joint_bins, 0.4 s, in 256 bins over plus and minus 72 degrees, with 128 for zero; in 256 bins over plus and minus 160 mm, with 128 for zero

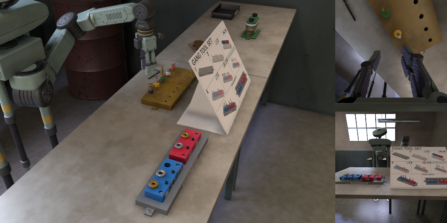R joints -105 109 70 100 66 105 -58, 517 357 129, 0 -1 -100, 84 -55 0, 46. Torso joints 570. Base. Camera 1118 -765 767, -34 75 -56, 91 41 -1

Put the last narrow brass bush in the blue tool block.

123 127 135 109 136 128 132 98 128 128 128 128
